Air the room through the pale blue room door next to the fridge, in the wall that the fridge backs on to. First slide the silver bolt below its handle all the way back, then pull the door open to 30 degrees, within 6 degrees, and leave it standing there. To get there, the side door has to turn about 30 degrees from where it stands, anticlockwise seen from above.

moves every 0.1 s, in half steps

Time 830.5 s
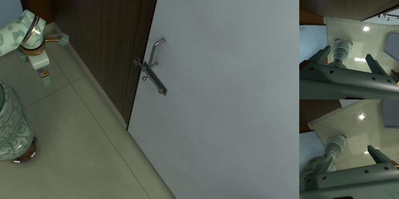C564 R449772399500600501547501412110e400697349 L457764489500600499547500412110e396726525

hold
hold
R507502502507502499500
R518504506517504499500e504516483
R529508510526508497500e505524475
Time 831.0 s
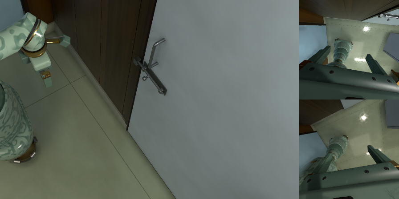C564 R451773400501600507546506411110e400699347 L457764489500600499547500412110e396726525

R541510512535510495500e508536465
R557512515543512493500e512550459 L497498500
R571516514549516490500e516564453
R586524510552520488500e522576451
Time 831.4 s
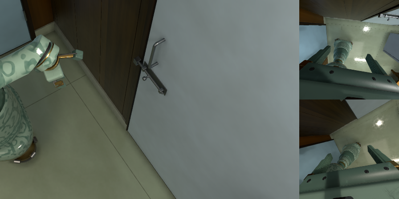C564 R463776402507593537538531413110e403710338 L457764489500600499547499412110e396726525

R598534505554524484500e526588453
R607546500554526481500e531596459
R612562498550528479500
R614582497542532478500
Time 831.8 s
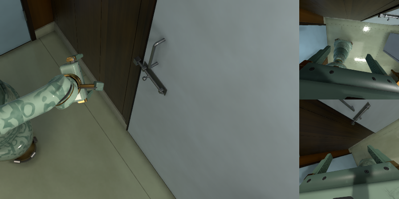C564 R486786402528569566529560425110e410731329 L457763488500600499547499412110e396726525

R611604502532532479500
R600624508521532478500
R586640520511530478500
R570648531499526477500
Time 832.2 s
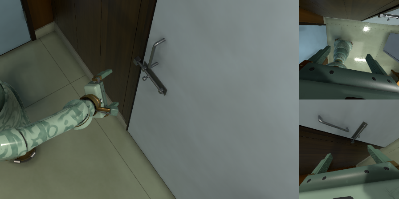C564 R508813404552551568523569431110e423756331 L457764488500600499547500412110e396726525

R552646540489522478500
R538638549481516477500
R530620555471510475500
R523604553466506471500
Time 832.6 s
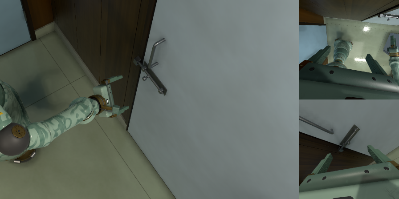C564 R518843415568549555526554420110e437774345 L457763488500600499547500412110e396726525

R518580553465502470500e549544579
R516558551465498470500e547528578
R517536548466496468500e542518576
R516520544470496470500e535510570
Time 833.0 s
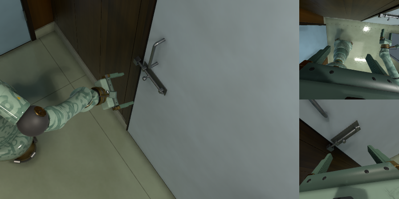C564 R522857426578545544536525410110e447781362 L457764488500600499547500412110e396726525

R515508537476496474500e527506561
R513498531480496475500e520504549
R509494524485496482500e514502535
R507494515490498488500e509498524
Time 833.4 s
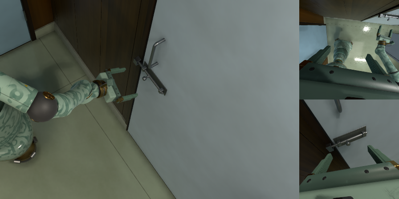C564 R525857434584536540542503409110e452782372 L457764489500600499547500412110e396726525

hold
R498498501499500498500
hold
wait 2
R500500500
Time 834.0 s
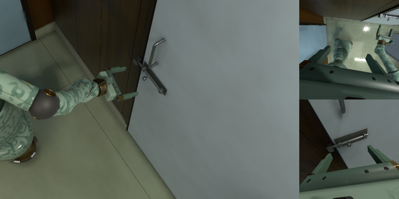C564 R526857434585535540542500409110e453782374 L457764488500600499547500412110e396726525

R509504505500500500460
R531514516500500500460
R548522523500500500460
R550526526500500500473
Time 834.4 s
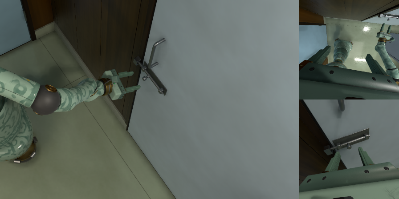C564 R532860437585535540542500409055e453786380 L457764488500600499547500412110e396726525

R545520523
R534514516
R525510511
R514506507
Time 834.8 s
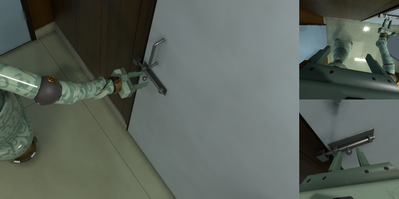C564 R540864441585535540542500409043e452792391 L457764488500600499547500412110e396726525

R505502503
hold
hold
R499498498500500500460
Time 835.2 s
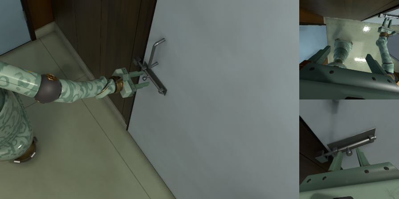C564 R541864442585535540542500409043e452793392 L457764488500600499547500412110e396726525

R500498500500500500460
R500498500500500500460
hold
hold
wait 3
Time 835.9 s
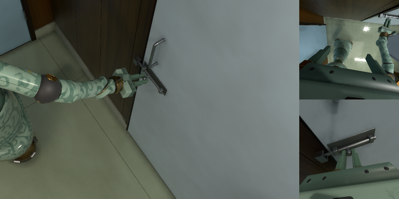C564 R541864442585535540542500409017e452793392 L457764488500600499547500412110e396726525

hold
hold
R511498485
R523498468
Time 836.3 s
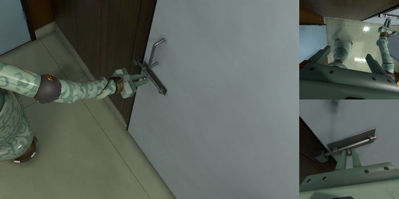C564 R541864441584535541544501410017e452793392 L456763489500600499547499412110e396726525

R533498455
R536498452
R534498456 L503500497
R529498463
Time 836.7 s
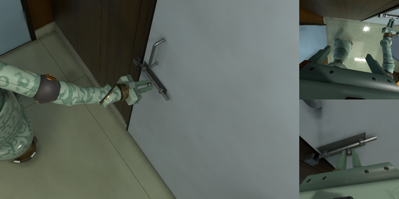C564 R546864434583536542545501411017e451794393 L457763489500600499547500411110e396726525

R520498473 L500500500
hold
hold
hold
R508498491499506498523
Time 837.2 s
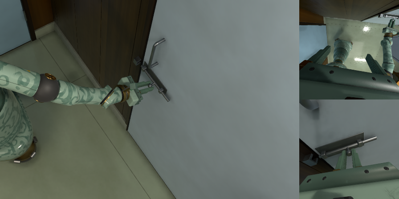C564 R547864433583536542545501411017e450795393 L456764489500600499547499412110e396726525

R503496495
R502496496
R492498499
R474490490502498493500e506484466 L497498503
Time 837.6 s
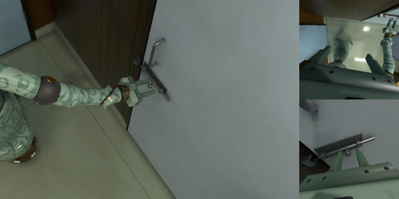C564 R546864432584535540543500410040e451794391 L457764488500600499547500412110e396726525

R457476486507490486500
R451462481512484480500 L499500498
R452448483514480476500 L499500496
R463436489516478476500 L499498498
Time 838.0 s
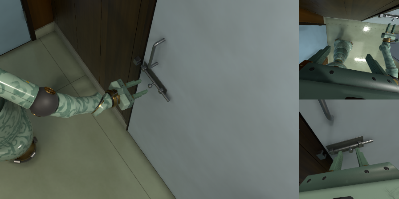C564 R537856429584521551552500415040e451789378 L457764488500600499547500412110e396726525

R475426498519476476500
R484416503519476476500e502476475
R491406505519478476500e505470481
R496396508519478479500e506466479
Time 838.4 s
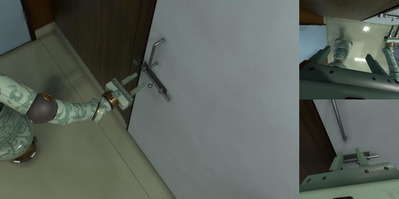C564 R533838429576499565565500424040e451783371 L457764488500600499547500412110e396726525

R499394508517480480500e505466481
R502408509514484486500e503470485
R502430506511490491500e504474489
R501460504506494495500e501484494 L498500501
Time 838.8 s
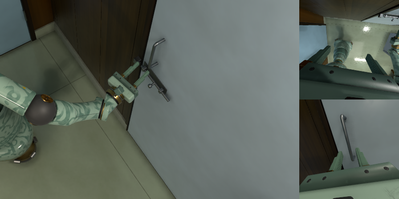C564 R534819431567484572573500432040e452776367 L457764488500600499547500412110e396726525

hold
hold
hold
hold
hold
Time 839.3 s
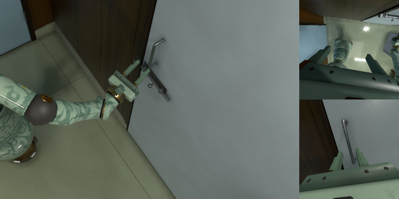C564 R534817431566483573574500433040e452776367 L457764489500600499547500412110e396726525

R518494519
R536490538
R540488545
R536490540
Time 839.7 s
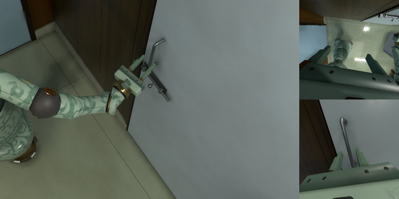C564 R540816438566483573574500433040e454777374 L457764489500600499547500412110e396726525

R523492525
R509496511
R503498503
hold
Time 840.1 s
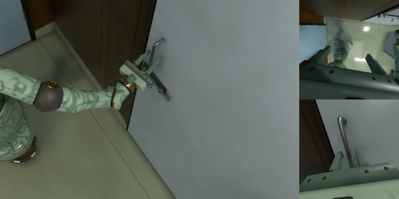C564 R544815441566483573574500433040e455779379 L457764488500600499547500412110e396726525

hold
R498498501500500500460
hold
hold
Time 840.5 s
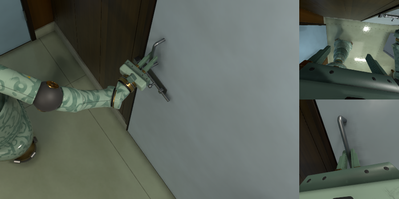C564 R544815441566483573574500433011e455778379 L457764489500600499547500412110e396726525

hold
hold
hold
R492500494
R480500485500498500500
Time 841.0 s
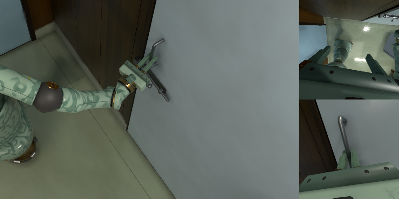C564 R543815441566483573574499433011e455778378 L457764489500600499547500412110e396726525

R464500472501496502500
R450498458501494502500
R437498446501492502500
R429498436501490502500
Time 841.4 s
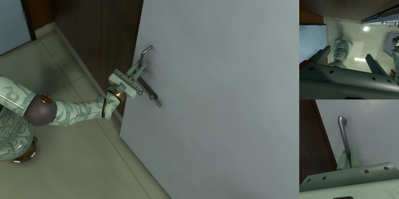C564 R531815431561483577578499438011e451775366 L457764489500600499547500412110e396726525

R427498431501490502500
R429498429501490502500
R432498427503490500500
R434498427503490500500
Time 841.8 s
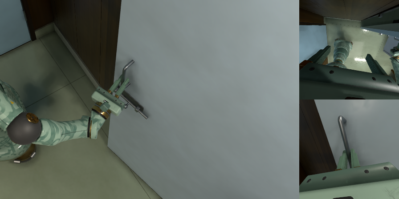C564 R516815415554483582583499445011e443771350 L457764488500600499547500412110e396726525

R438498424501490502500
R439498423501490502500
R441498419501490502500
R442498418501490502500
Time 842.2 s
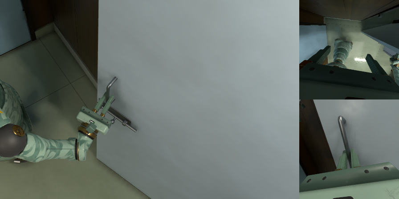C564 R503815397546483587588499453011e434767340 L457764488500600499547500412110e396726525

R447498417501492502500
R448498416501492502500
R454498419501490502500
R460498427500492503500
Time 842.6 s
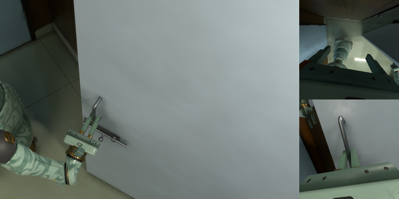C564 R492815378539482590592499460011e428766335 L457764488500600499547500412110e396726525

R470498442500494503500
R478498458500496503500
R487498477
R493498495501500502500
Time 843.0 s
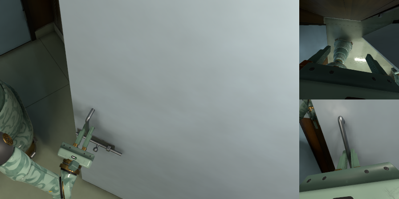C564 R488815370537482591593499462011e426766334 L457764488500600499547500412110e396726525

R497498503
hold
hold
R498498501501498502529
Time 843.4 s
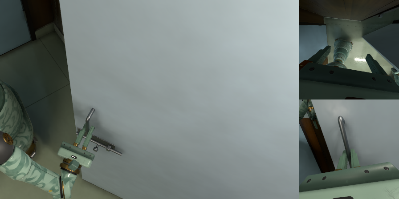C564 R488815370537482591593499462014e427766334 L457764489500600499547500412110e396726525

hold
R500498500
R498500494
R490506472497502503500
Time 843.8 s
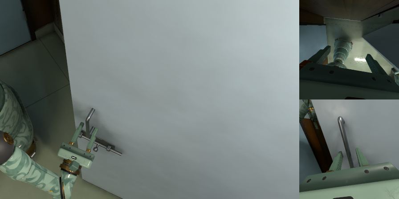C564 R488815369537482591593500463040e427766335 L457764489500600499547500412110e396726525

R477510447495504504500
R467512426495504504500
R465514417494504505500
R470510429
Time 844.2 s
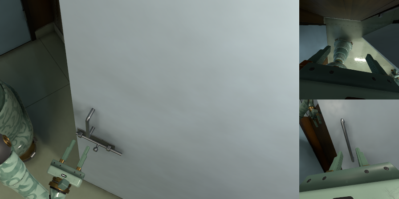C564 R481818353540488591592501460040e425767333 L457764488500600499547500412110e396726525

R478506448497502503500
R487504472
hold
hold
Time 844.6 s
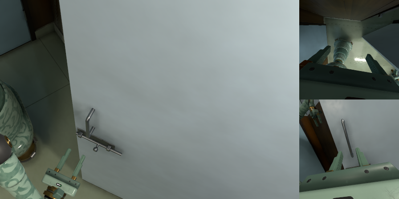C564 R479819348541489591591502459040e425770334 L457764489500600499547500412110e396726525

hold
hold
hold
hold
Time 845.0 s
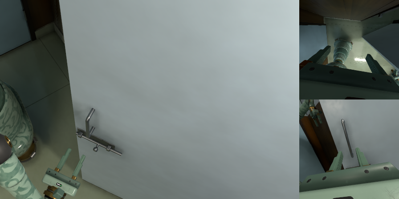C564 R479819348541489591591502459040e425770334 L457764488500600499547500412110e396726525

hold
hold
hold
hold
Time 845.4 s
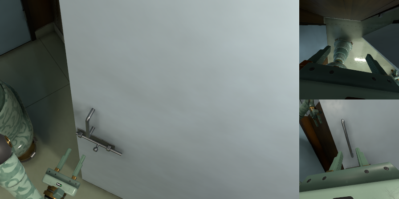C564 R479819348541489591591502459040e425770334 L457764488500600499547500412110e396726525

done
